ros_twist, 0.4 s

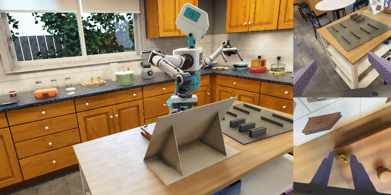R 142 -720 77, 0 0 -100, -95 -31 0, 40. L 405 280 313, 27 -82 -50, -95 -30 -3, 128. Base. Camera 335 -1721 535, -36 89 -28, 93 36 -6

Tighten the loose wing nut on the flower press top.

right_twist: {linear: {x: 0.000, y: 0.000, z: 0.001}, angular: {x: 0.00, y: 0.00, z: 0.13}}
right_gripper: {position: 0.000}
left_twist: {linear: {x: 0.000, y: 0.000, z: 0.000}, angular: {x: 0.00, y: 0.00, z: 0.00}}
left_gripper: {position: 0.128}
cmd_vel: {linear: {x: 0.000, y: 0.000}, angular: {z: 0.000}}
